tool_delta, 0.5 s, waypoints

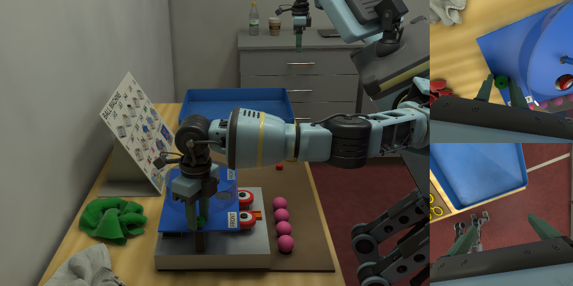R 324 438 1832, 0 100 0, 16 0 99, 110. L -55 591 856, 0 100 0, 56 0 83, 34. Base. Camera 728, -1 42 91, 100 3 0

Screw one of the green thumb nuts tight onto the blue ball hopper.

R500500500 L500500500500500500484 B500500500
